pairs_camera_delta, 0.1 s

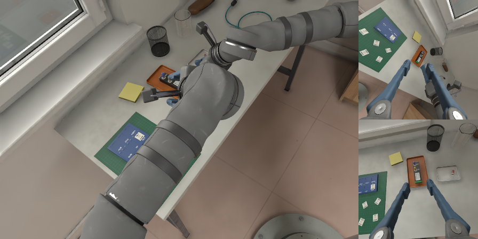R 50 -162 874, -41 9 91, 60 -72 34, 50. L -11 -76 674, -27 -13 95, 8 -99 -11, 46. Camera 807, -12 -51 -85

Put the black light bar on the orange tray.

R: position x=+1 y=+0 z=-2 rotation rx=-0.2 ry=+0.2 rz=-0.1 grip=+1 | L: position x=+0 y=+0 z=+0 rotation rx=+0.0 ry=-0.1 rz=+0.0
